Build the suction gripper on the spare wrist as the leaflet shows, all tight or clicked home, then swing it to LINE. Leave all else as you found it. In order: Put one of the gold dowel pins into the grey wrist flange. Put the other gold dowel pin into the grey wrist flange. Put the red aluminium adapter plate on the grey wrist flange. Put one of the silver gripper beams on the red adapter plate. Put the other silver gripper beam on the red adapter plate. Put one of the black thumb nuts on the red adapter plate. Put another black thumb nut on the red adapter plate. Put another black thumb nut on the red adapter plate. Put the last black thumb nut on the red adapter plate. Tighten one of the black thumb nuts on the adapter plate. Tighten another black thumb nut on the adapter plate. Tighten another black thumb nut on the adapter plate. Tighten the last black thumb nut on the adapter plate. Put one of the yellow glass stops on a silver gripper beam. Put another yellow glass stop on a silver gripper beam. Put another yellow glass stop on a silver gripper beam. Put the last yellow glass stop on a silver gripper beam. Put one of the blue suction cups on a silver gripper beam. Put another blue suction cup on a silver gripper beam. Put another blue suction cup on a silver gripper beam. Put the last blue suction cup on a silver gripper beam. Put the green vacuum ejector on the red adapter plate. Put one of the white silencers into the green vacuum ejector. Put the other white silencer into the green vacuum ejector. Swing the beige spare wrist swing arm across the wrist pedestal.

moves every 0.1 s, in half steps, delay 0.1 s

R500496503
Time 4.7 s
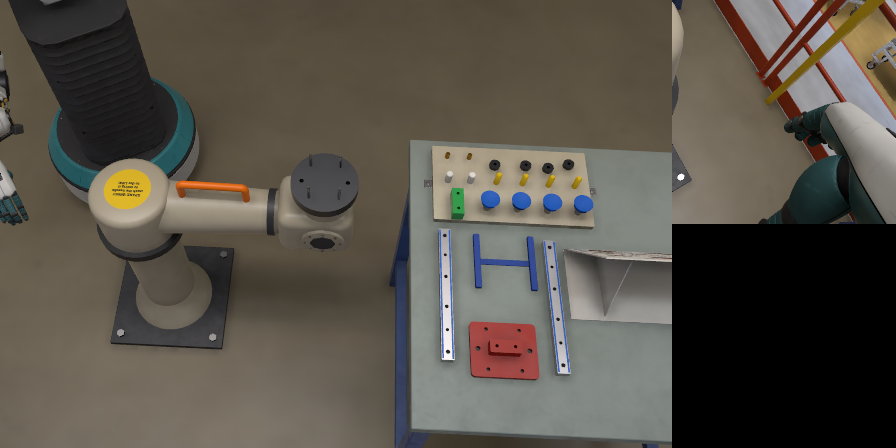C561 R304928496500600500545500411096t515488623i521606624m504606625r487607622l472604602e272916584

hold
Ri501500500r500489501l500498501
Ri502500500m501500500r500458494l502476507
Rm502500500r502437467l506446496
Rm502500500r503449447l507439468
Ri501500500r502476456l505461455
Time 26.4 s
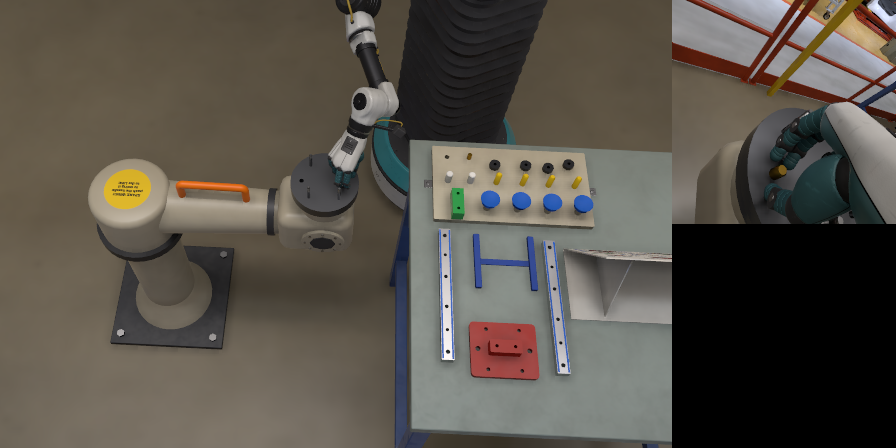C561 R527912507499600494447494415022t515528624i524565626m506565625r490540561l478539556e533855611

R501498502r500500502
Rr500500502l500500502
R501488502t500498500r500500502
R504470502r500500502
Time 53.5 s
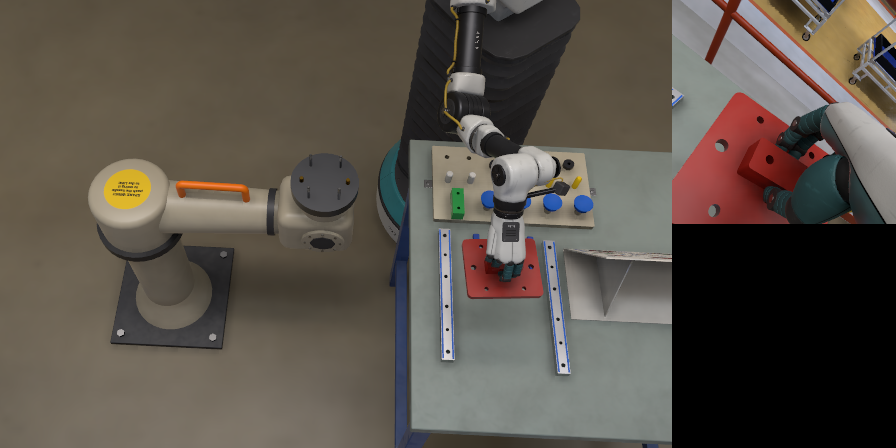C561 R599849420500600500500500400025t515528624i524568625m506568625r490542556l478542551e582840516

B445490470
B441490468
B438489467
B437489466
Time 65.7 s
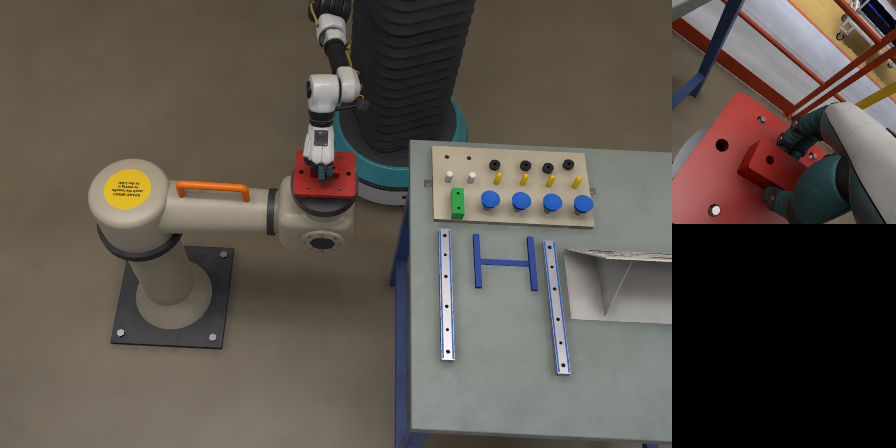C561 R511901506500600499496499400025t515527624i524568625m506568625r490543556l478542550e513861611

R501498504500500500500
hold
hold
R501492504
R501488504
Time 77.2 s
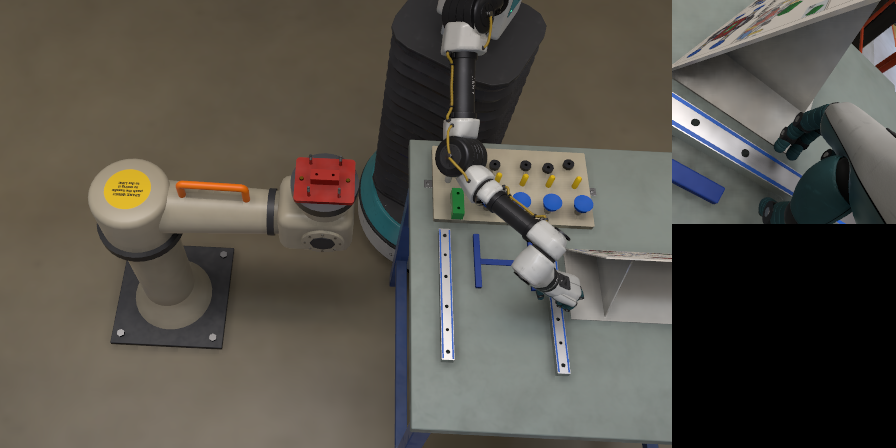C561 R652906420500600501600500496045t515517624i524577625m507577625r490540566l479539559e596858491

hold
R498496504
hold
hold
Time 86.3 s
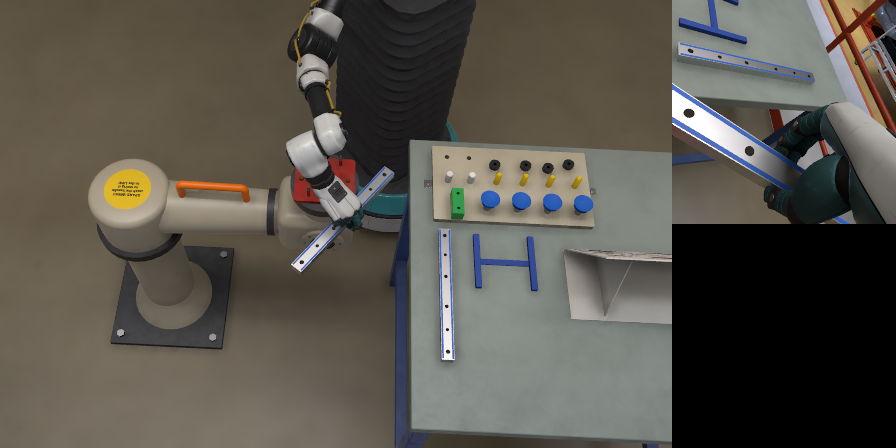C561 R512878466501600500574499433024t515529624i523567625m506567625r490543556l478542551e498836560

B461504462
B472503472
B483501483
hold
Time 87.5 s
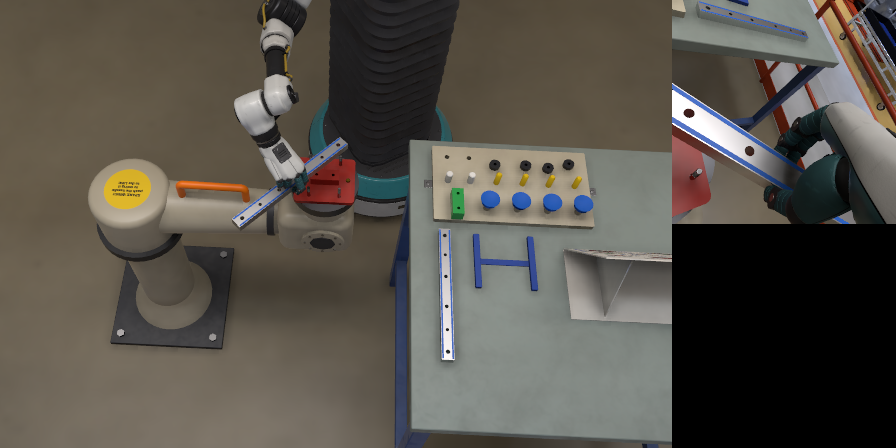C561 R491878483500600500568500427024t515529624i523567625m506567625r490543556l478542551e484836578

R520508514500524500500
R541522525501546502500
R553534536501558502500
R554530535500560500500
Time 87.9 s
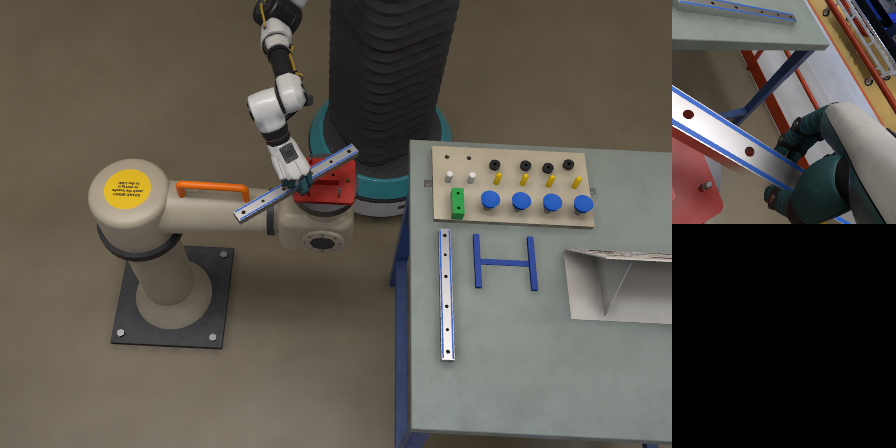C561 R497883487499600501548501412024t514529624i523567625m506567625r490543556l478542551e480843587

R556532533499562498500
R555534529499560498500
R551540527500556500500
R545544524500550500500
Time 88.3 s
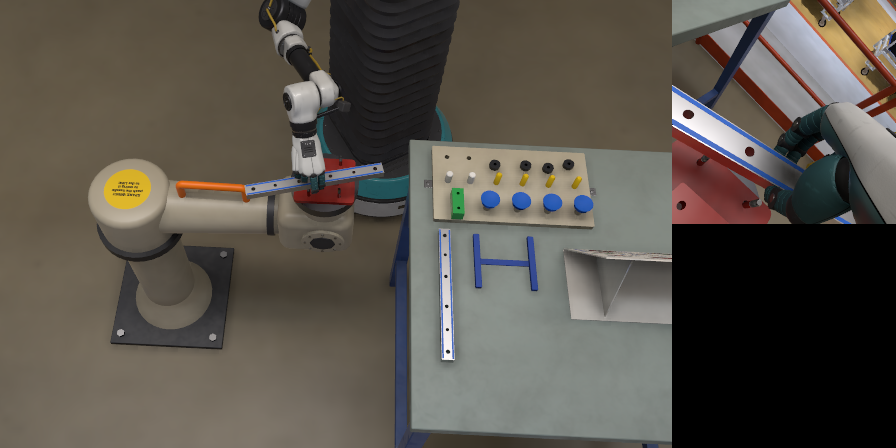C561 R507891493500600501509500400024t514529624i523567625m506567625r490543556l478542551e486855594

R527536516500532500500
R511522506
R500506503
R500498503
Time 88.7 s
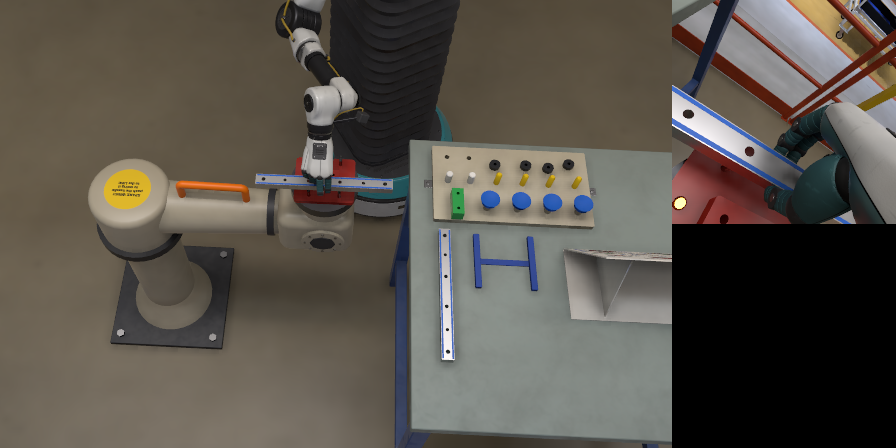C561 R511897494501600501495501400024t514529624i523567625m506567625r490543556l478542551e493861596

hold
hold
hold
hold
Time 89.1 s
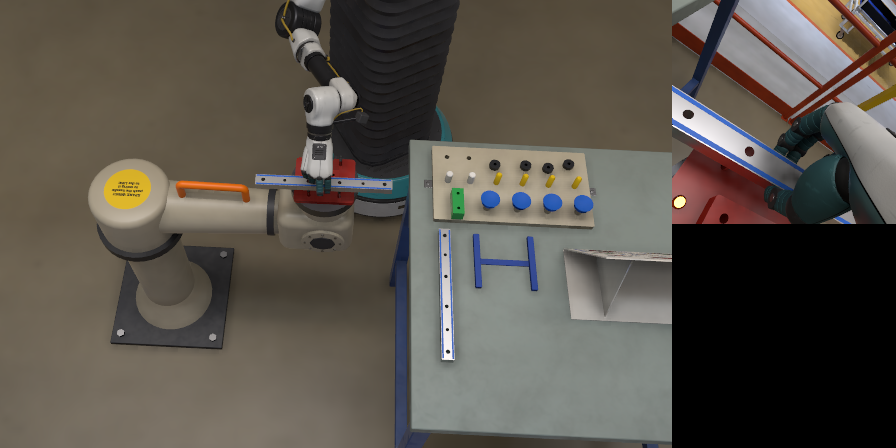C561 R510897494501600501495501400024t514529624i523567625m506567625r490543556l478542551e493861596

R501500502
R501506502500502500500
R501510502
R501510502
hold
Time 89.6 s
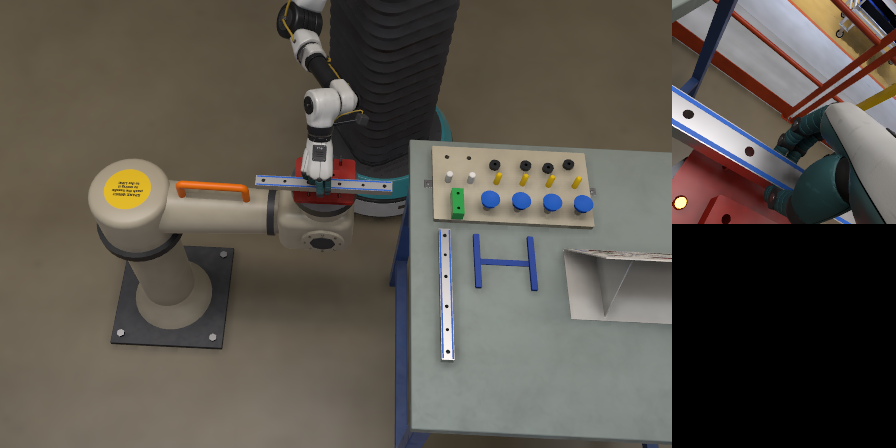C561 R510899494501600501494501400024t514529624i523567625m506567625r490543556l478542551e494862597

R503498503
hold
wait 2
R500506503
R500516503
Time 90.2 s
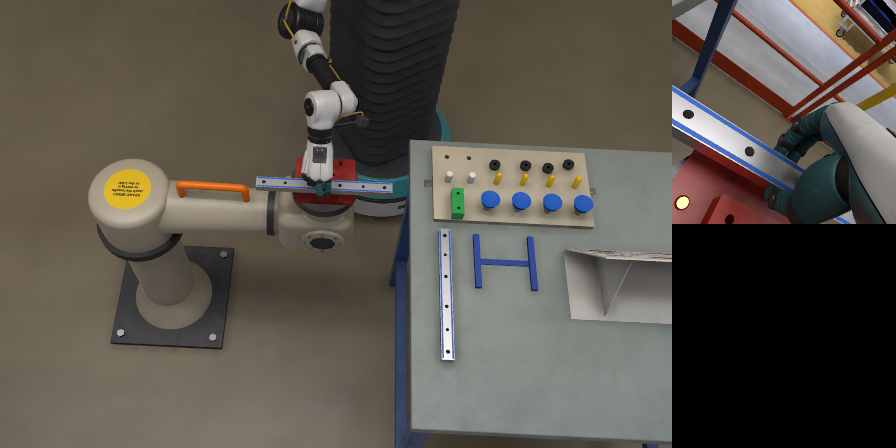C561 R511900494501600501494501400024t514529624i523567625m506567625r490543556l478542551e494862597

R500520503
R501514502
R501508502
R503500503
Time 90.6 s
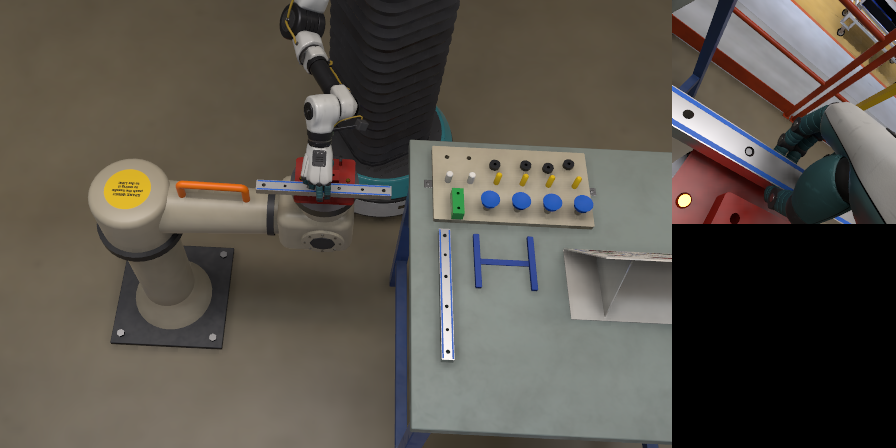C561 R510905494501600501494501400024t514529624i523567625m506567625r490543556l478542551e496863597

hold
hold
hold
R500502503
R500510503
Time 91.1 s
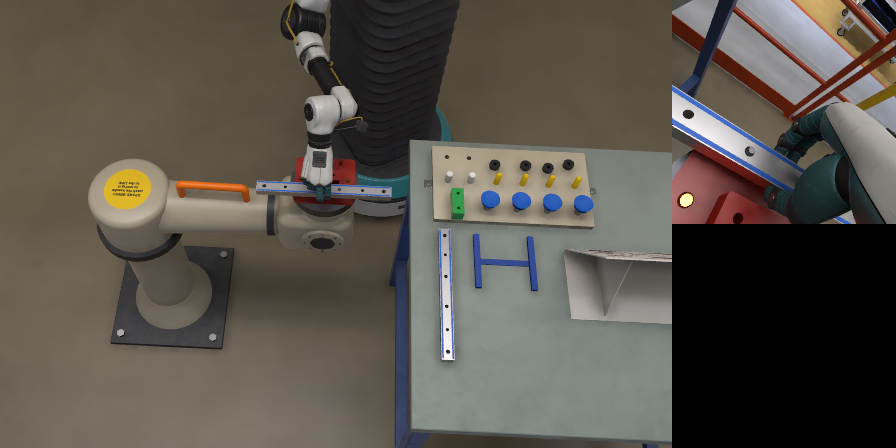C561 R510906494501600501494501400024t514529624i523567625m506567625r490543556l478542551e496863598

R500516503
R501514502
R501506502
hold
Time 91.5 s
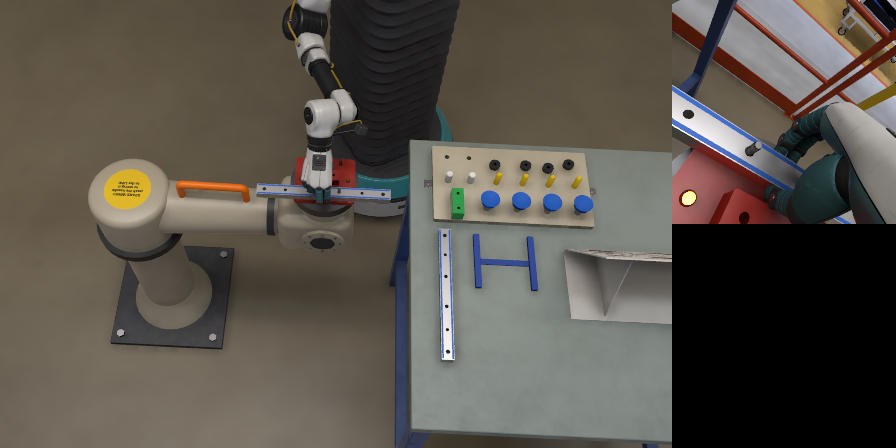C561 R510909494501600501494501400024t514529624i523567625m506567625r490543556l478542551e497864598

R501498504
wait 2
Rt502519494i500490498m499490497
R501498502t500499500i500499500m500499500
Rt500498500i500502500m500502500
R503492503t500496500i499504500m500504500
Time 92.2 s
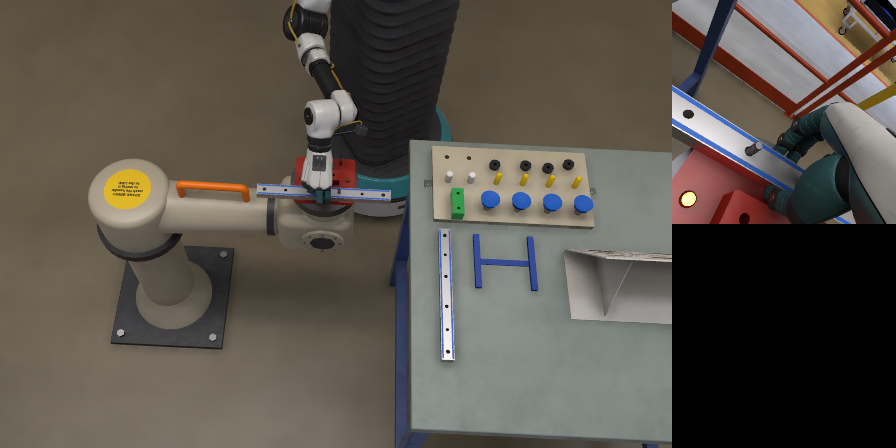C561 R510909494501600501494501400026t514527624i524568626m506568626r490543556l478542551e498864597

R501470504
R505446503498496501500t500500499i500500499m500500499
R521436497498476501500t500495500i500501500m500501500r500500503l501498502
R540444491500452500500t500494500i501502500m500503500r500499504l501497503
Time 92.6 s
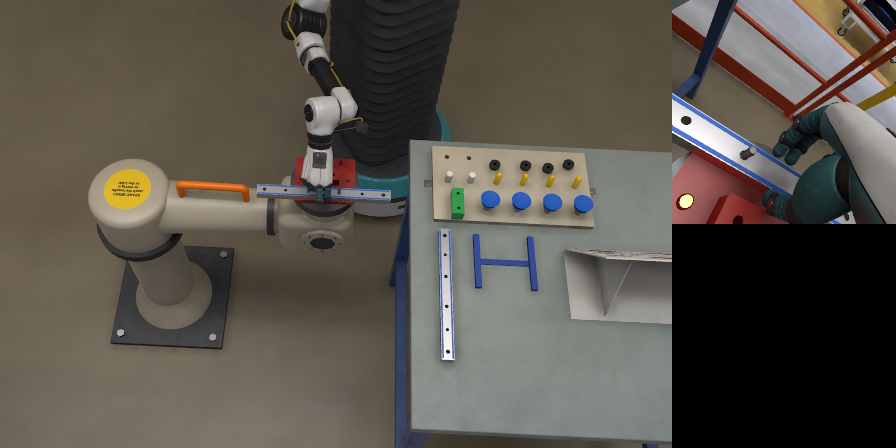C561 R511903494500600501497501400030t514525624i523570625m506571625r490543556l478542551e495862596

R553462488500434500500t501495500m500503500r500498507l500498505
R559480486500426500500t501496500i500504500m500503500
R562492486500424500500i500503500m500502500r500500503l500500502
R562494486499424498500t500497500i500504500m500503500r500500502l501500502
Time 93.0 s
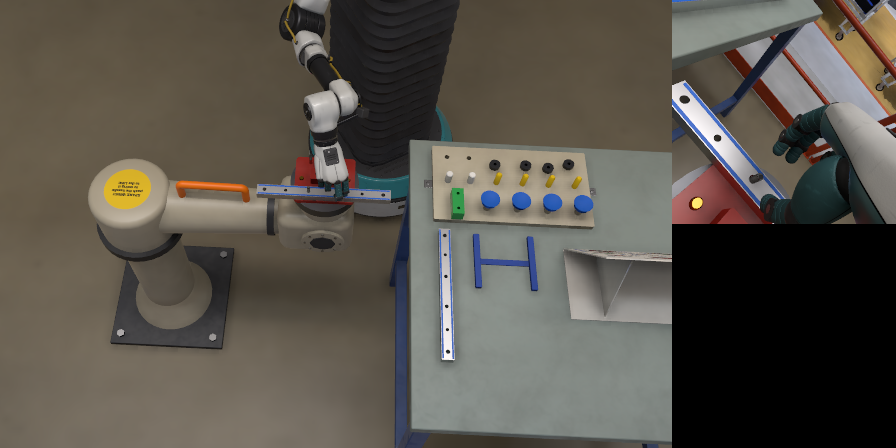C561 R521897491499600501540501409040t515519624i523574625m506574625r490541563l478539556e498858590

R563500487499424498500r500500502
R559504488499428498500m500502500
R543508492499448498500r500500502l500500502
R524508497499470498500
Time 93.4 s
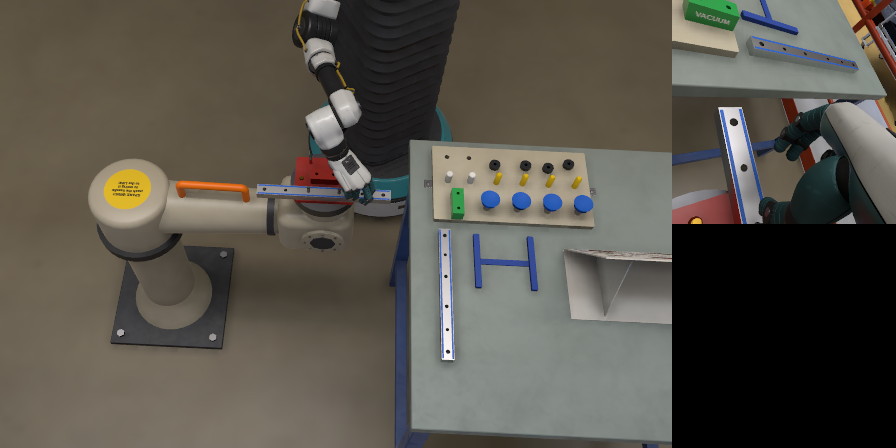C561 R533898488500600500579500439045t515517624i524577625m506577625r490541565l479539558e508853580

hold
hold
R500496503498500501500
Rr500499500
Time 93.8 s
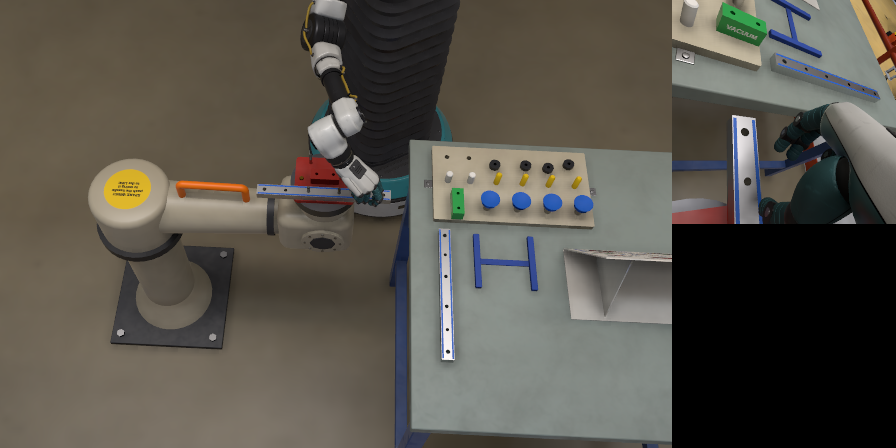C561 R535899488500600500584500446046t515517624i524577625m506577625r490541566l479539559e509852579

hold
B501498502
R500496503 B503492508
B505482518
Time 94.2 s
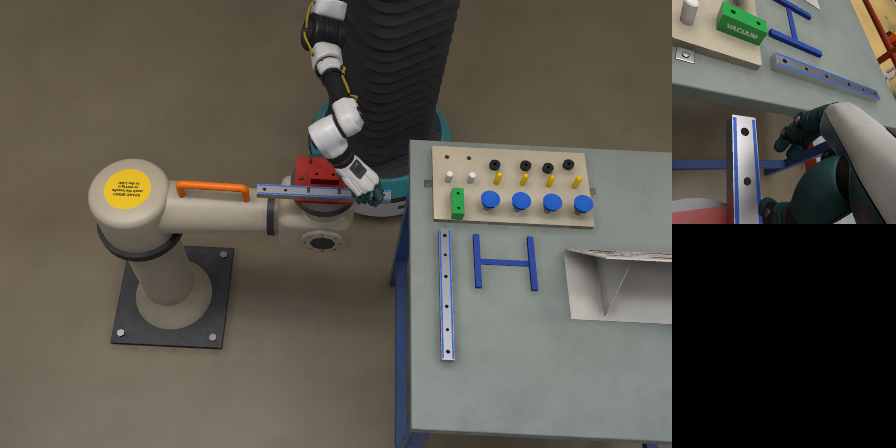C561 R536899488500600500584500446046t515517624i524577625m506577625r490540566l479539559e509852577

B508473527
B512464535
B515457542
B517451550
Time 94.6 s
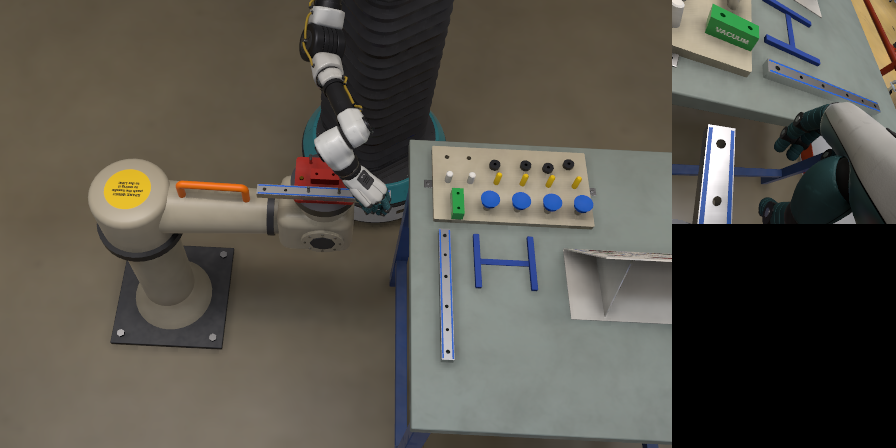C561 R541899476500600499589500454046t515517624i524577625m506577625r490540566l479539559e507852560

B519447554
B520444557
B520443558
B521442560
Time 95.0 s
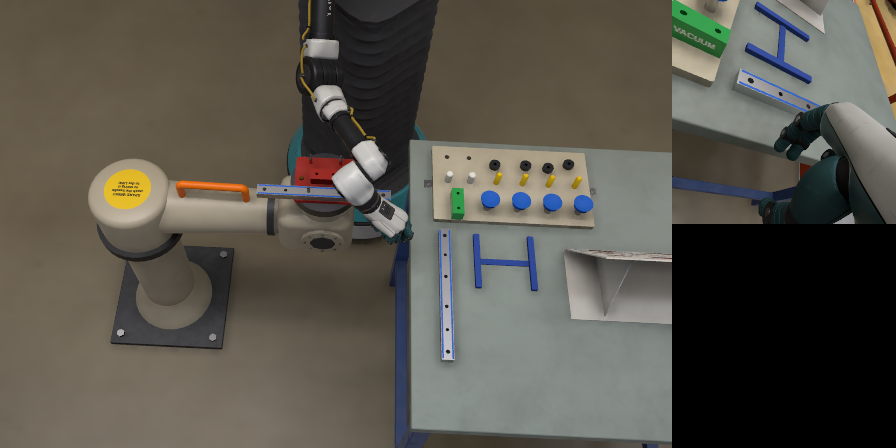C561 R556900456500600500595500469046t515517624i524577625m506577625r490540566l479539559e509852533

B520445557
B519447554
B517451549
B514458543
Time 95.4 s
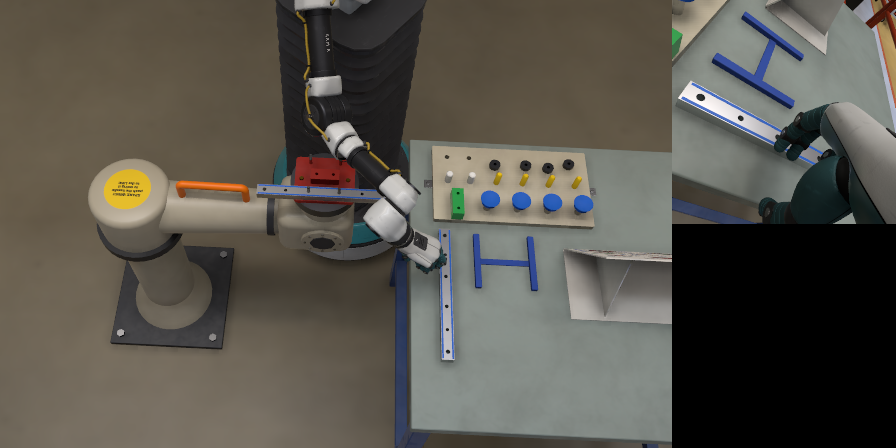C561 R574900438500600500599500485046t515517624i524577625m506577625r490540566l479539559e514853507

B511466535
B509474526
B506483517
B503492508
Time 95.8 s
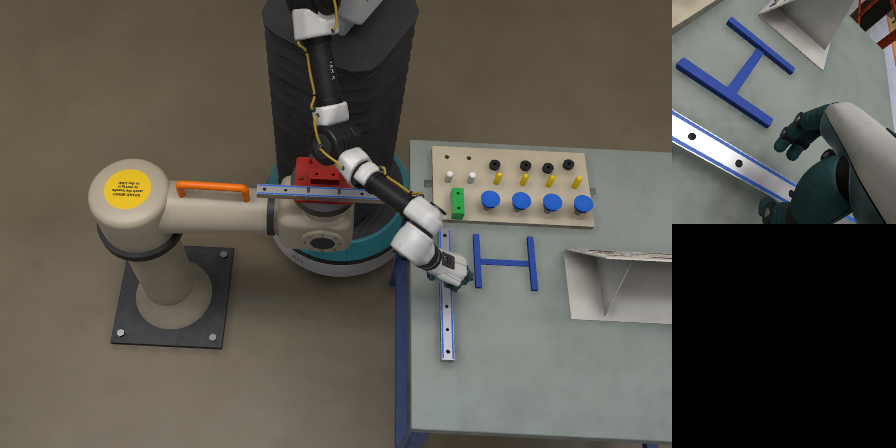C561 R586900429500600500600500495046t515517624i524577625m506577625r490540566l479539559e518853495

hold
hold
hold
hold
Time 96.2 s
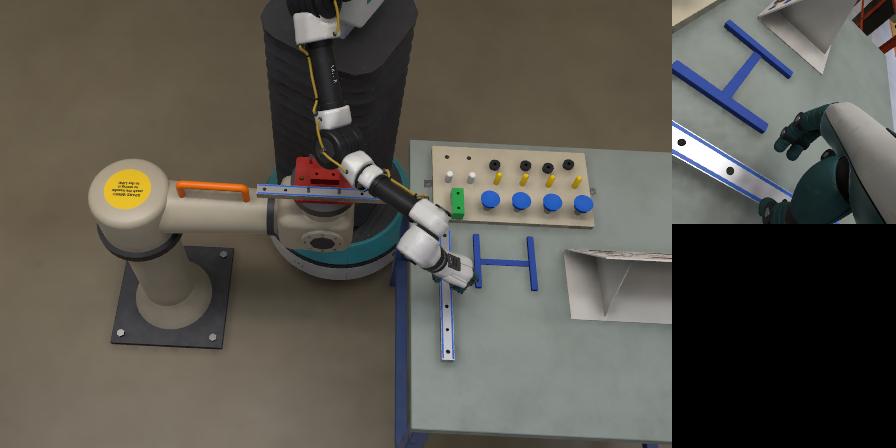C561 R587899429500600499600500496046t515517624i524577625m506577625r490540566l479539559e519853494

hold
hold
hold
hold
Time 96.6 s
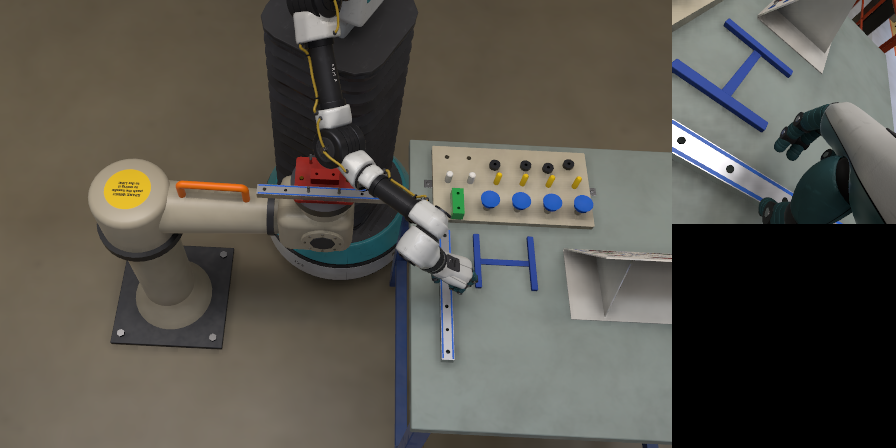C561 R587900428500600500600500496046t515517624i524577625m506577625r490540566l479539559e519852494

hold
hold
R497518500
R496540495
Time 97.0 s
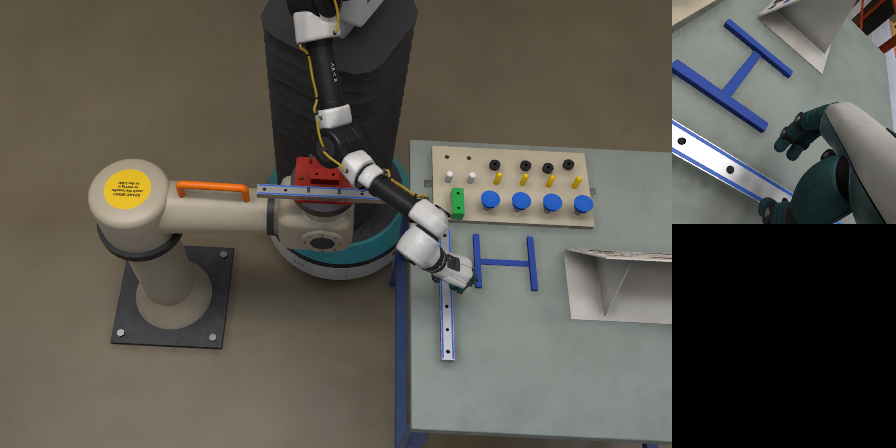C561 R587900429500600500600500496046t515517624i524577625m506577625r490540566l479539559e519852494

R496552495
R499544498
R498538501
R500530503
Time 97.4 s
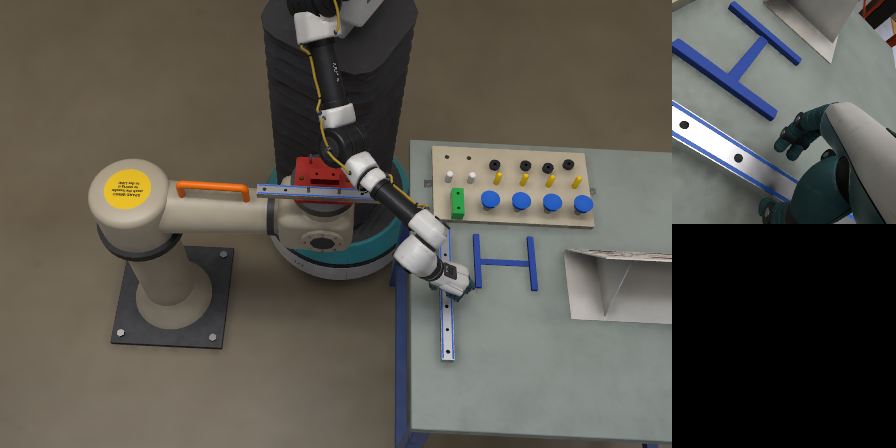C561 R586910427500600500600500496046t515517624i524577625m506577625r490540566l479539559e523852494

R500520503t501507500i500497500m500497500r500500499
R498510504t500503500r500501500
Rt501509499i500495499m500495499r500500499l500500499
R500498503t500499500i500499500m500499500r499500500l500500501
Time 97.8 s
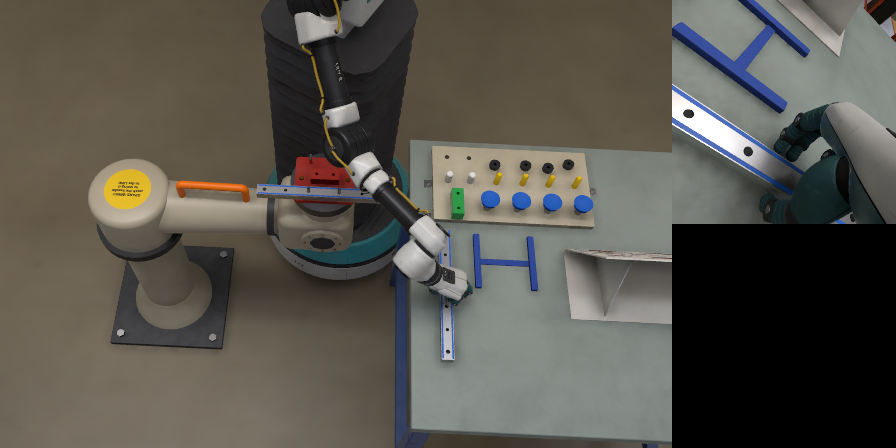C561 R586914427500600500600500496039t515521624i524575625m506575625r490540566l479539559e524851495

R500496503t500503500i500496500m500495500
Rr500500501l500500501
Ri500496500m500495500
Rt499503500i500496500m500495500
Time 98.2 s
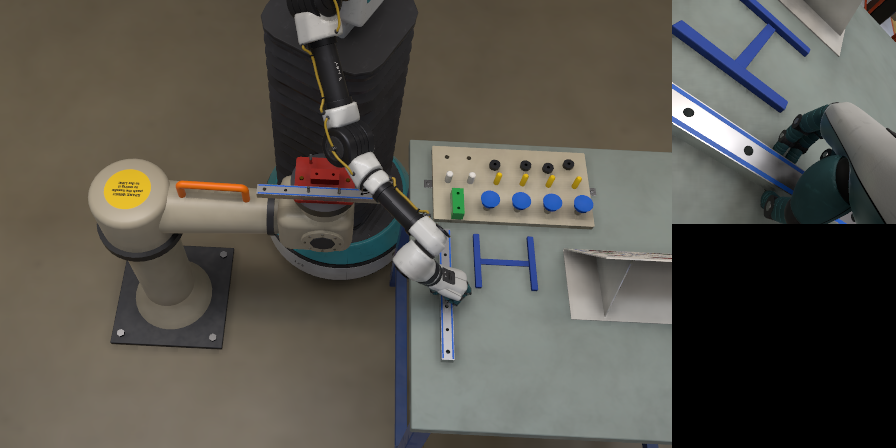C561 R586914427500600500600500496032t516524624i524571625m506570625r490540566l478539560e524851495

Ri500496500m501500500
Rt500503500i500496500m500501500
Rt501504500i500498500m500496499r500500499
Rt502519494i499491497m499489496r500500497l501501498
Rt503532487i498484494m499483493
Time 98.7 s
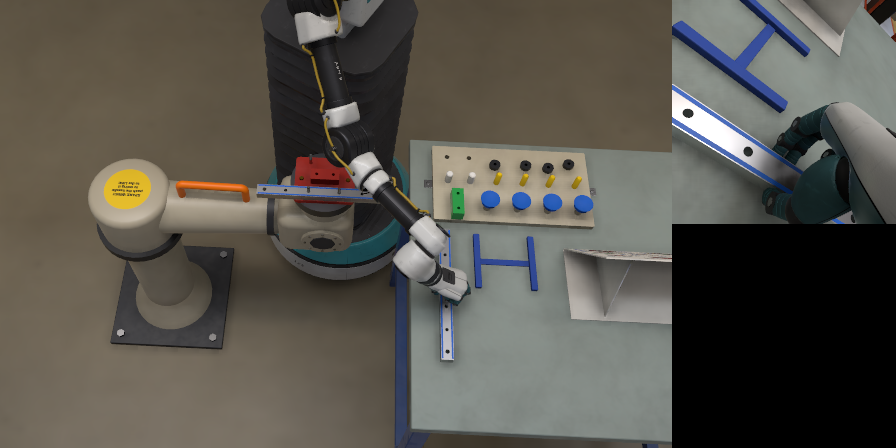C561 R586914427500600500600500496026t515527624i524568625m506567625r490540565l479539560e524851494

Rt504536484i497481493m499482492r500500497l501500497
Ri497481494m499481493r500500497l501500497
Rm499481492r500500497
Rr500500497l500500498
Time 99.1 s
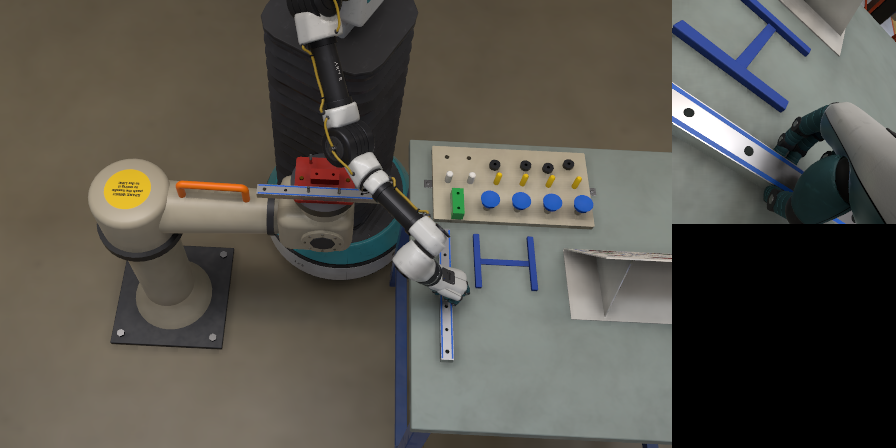C561 R586914427500600500600500496024t515528624i523567625m506567625r490540562l479540556e524851495

Rr500500497l500500498
hold
Rr500501497l500501498
hold
R498492504500500500500
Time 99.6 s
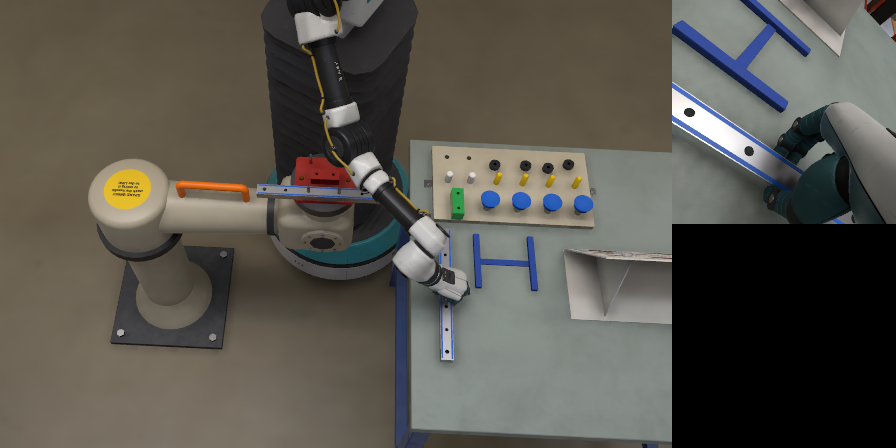C561 R586914427500600500600500496024t515528624i523567625m506567625r490541558l479540553e524851494

R491476514500490500500r499501499l500501498
R483458526500478500500
R467454542500460500500
R455458558500444500500t503534485r500502499
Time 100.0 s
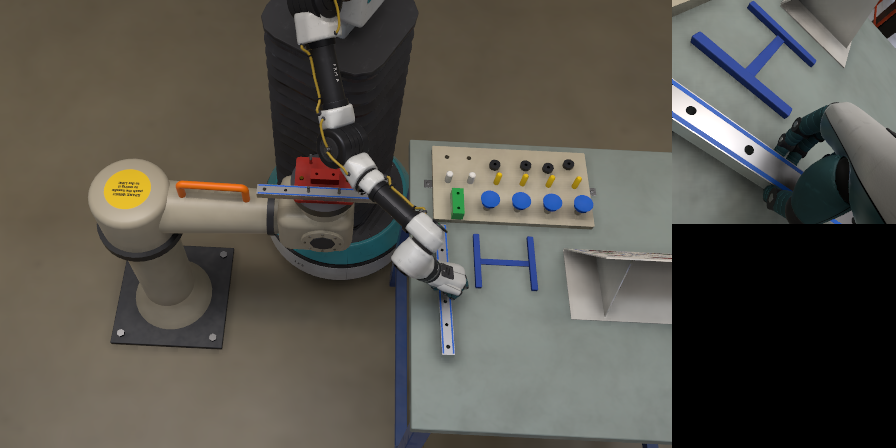C561 R583909431500600500599500510024t516528624i523567625m505567625r490541557l478541551e518853494

R449468566500436500500
R449472569500432500500
R447474570503434500500
R443472574503434500500
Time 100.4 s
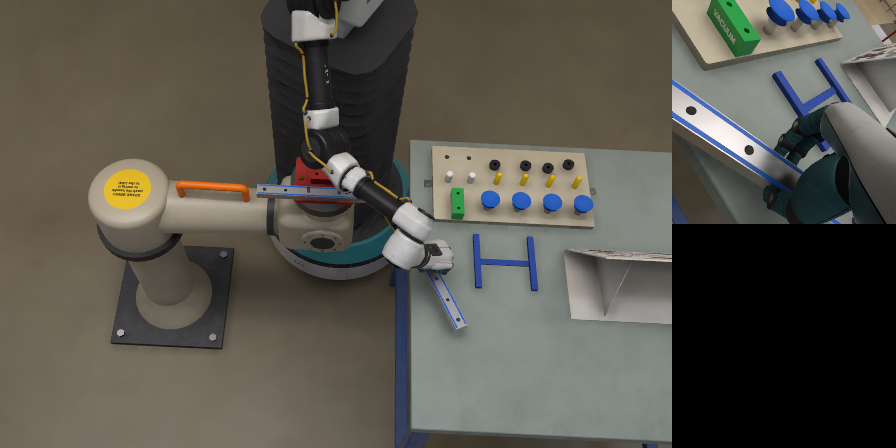C561 R573904444500600499585500552024t515528624i523567625m505567625r490543556l478541551e508854494

R435470584503434500500
R427468593500432500500
R421466601500434500500
R415464606501436502500
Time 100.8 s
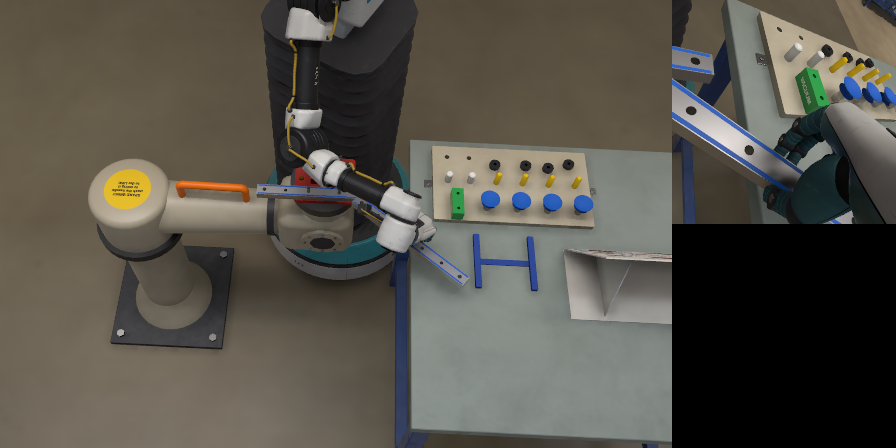C561 R559899461501600498554501584024t515528624i523567625m505567625r490543556l478541551e492854495

R413464610503440500500t502534485
R419466605503446500500
R441474578503462500500
R466482546503478500500
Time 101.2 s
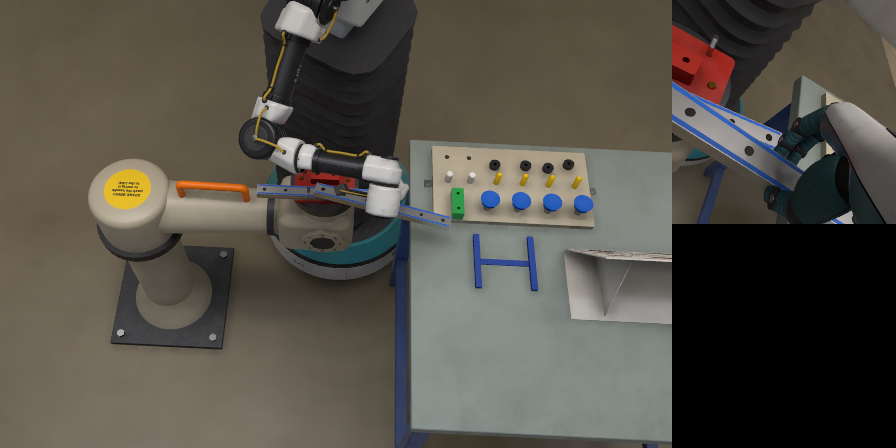C561 R544894480501600499521501598024t514528624i523567625m505567625r490543556l478541551e473845493

R486490520
R498494507501498502500
hold
R501496502501500502500
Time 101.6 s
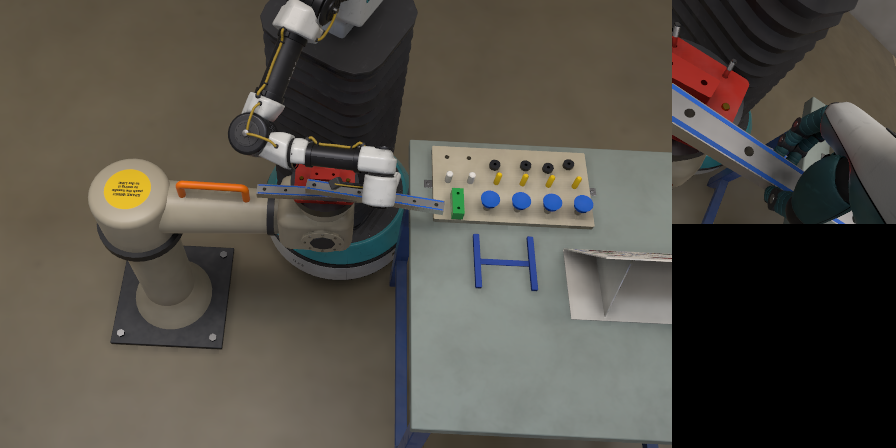C561 R542893483501600499517500599024t514528624i523567625m505567625r490543556l478541551e471842493

hold
hold
B497500501
B487502504
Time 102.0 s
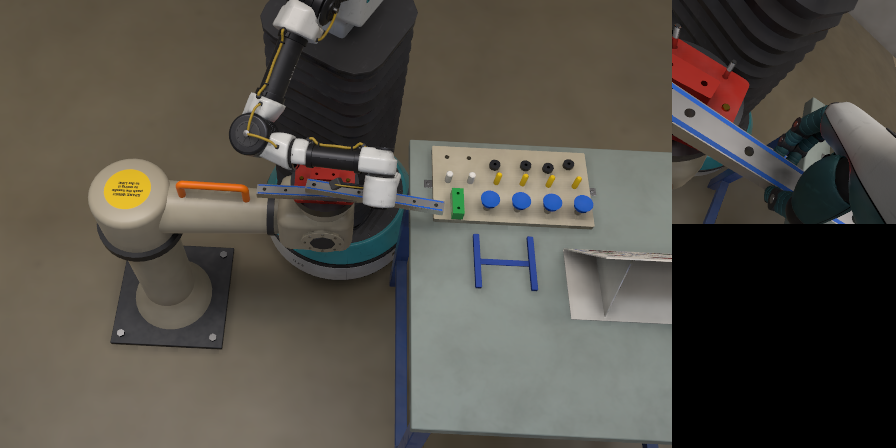C561 R542893483500600500517500599024t514528624i523567625m505567625r490543556l478541551e470842493

B474504509
B461505513
B450506516
B443507518
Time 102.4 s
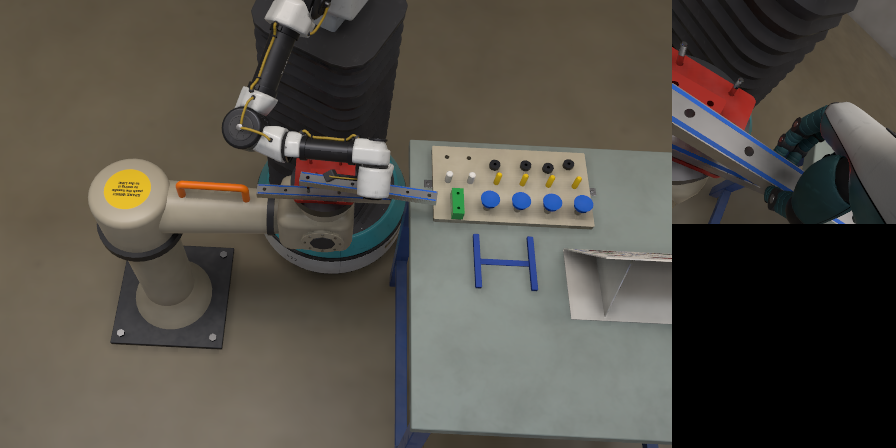C561 R534893494500600500513500599024t514528624i523567625m505567625r490543556l478541551e461841501

B440508519
B438508520
B443507518
B449506516
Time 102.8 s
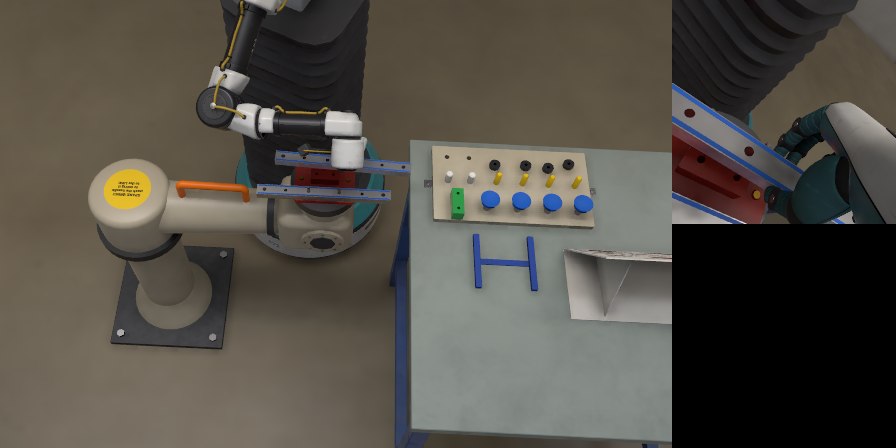C561 R519893511501600500508500600024t514528624i523567625m505567625r490543556l478541551e447843514

B459505513
B469504510
B484502506
hold
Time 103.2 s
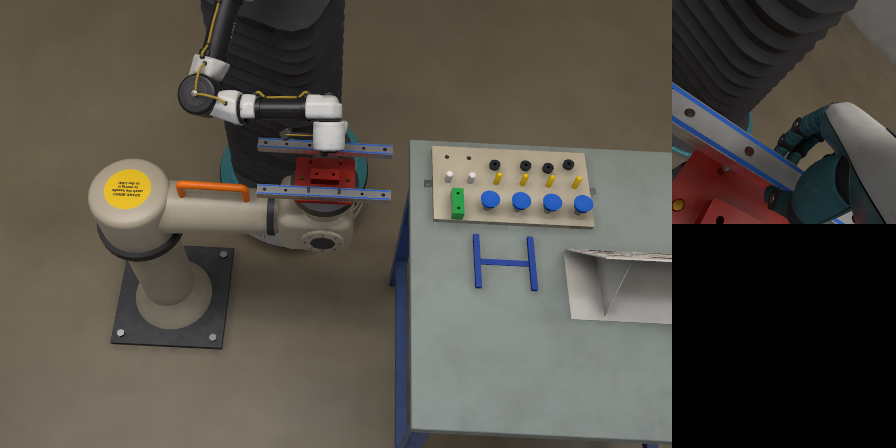C561 R510893520501600500505500600024t514528624i523567625m505567625r490543556l478541551e440843521

hold
hold
hold
hold
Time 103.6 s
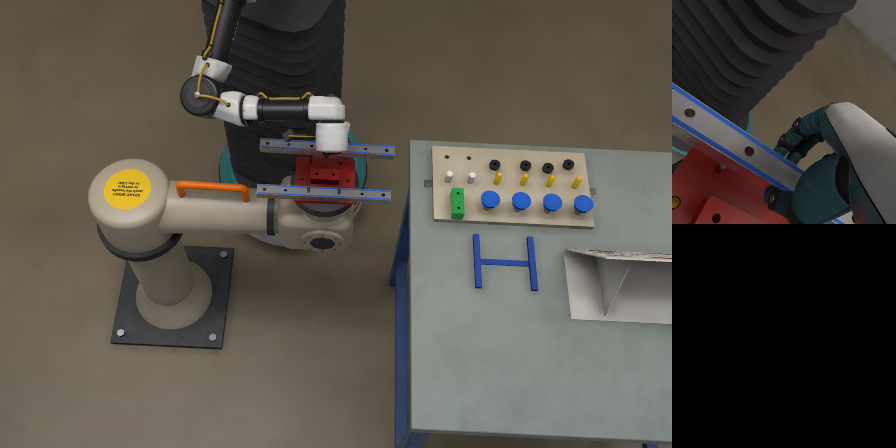C561 R512893519500600500504500600024t514528624i523567625m505567625r490543556l478541551e439842520

hold
hold
hold
hold
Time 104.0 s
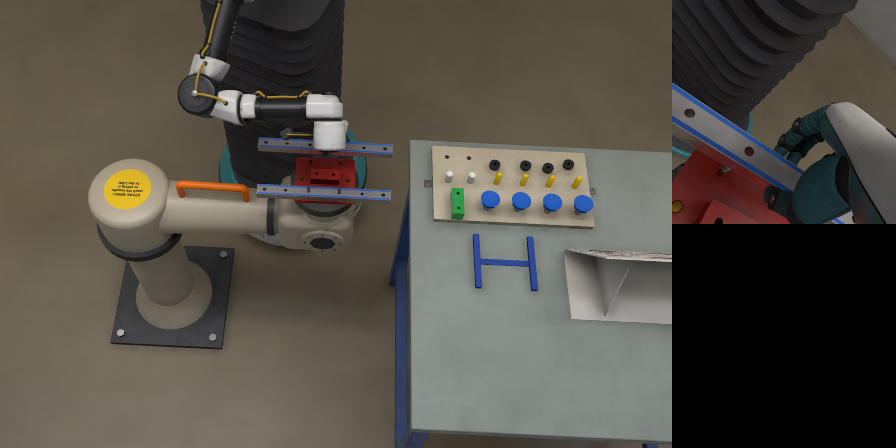C561 R511893519500600500505500600024t514528624i523567625m505567625r490543556l478541551e439842520

R504508502498498501500
R504516502t502534485i499480493
R503516503498498501500
R501508502498498501500
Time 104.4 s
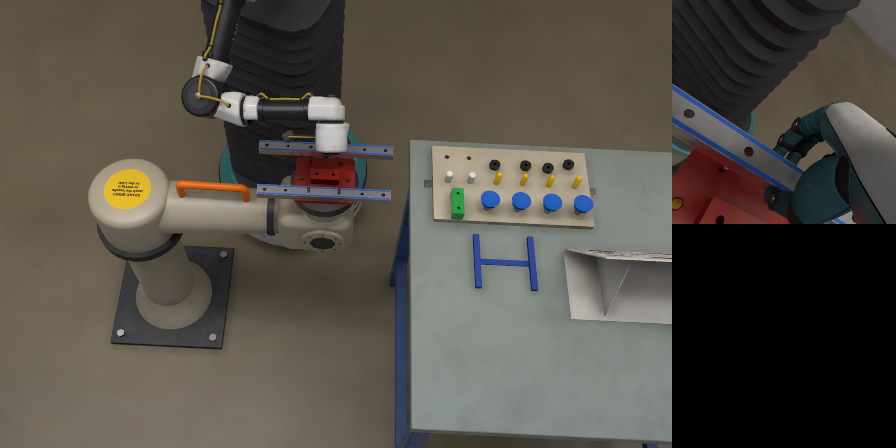C561 R511896519500600500504500600024t514528624i524566625m506567625r490543556l478541551e441847523

hold
Ri497483494
hold
hold
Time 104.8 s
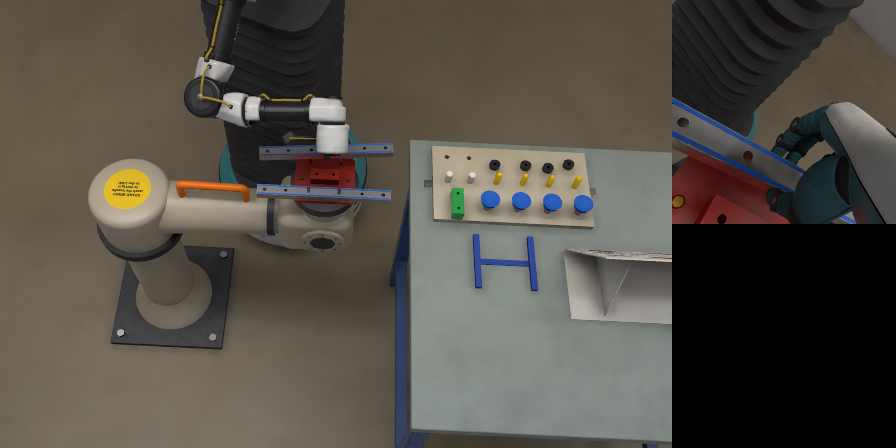C561 R511897519499600499503501600024t512528623i524566625m506567625r490543556l478541551e441848523

hold
Rt506535485i497482494
R503498503
R504498502
hold
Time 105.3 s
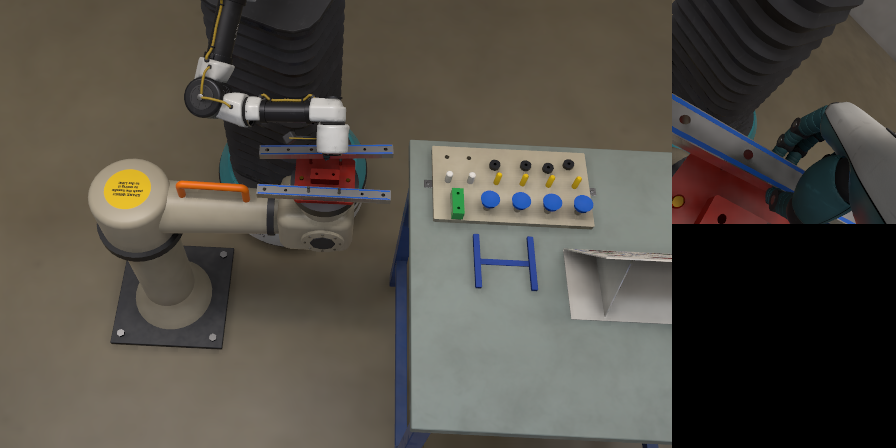C561 R512897519499600499503501600024t513528624i523566625m506567625r490543556l478541551e442848524

hold
hold
R498496504501506502500
R497498505501510502500
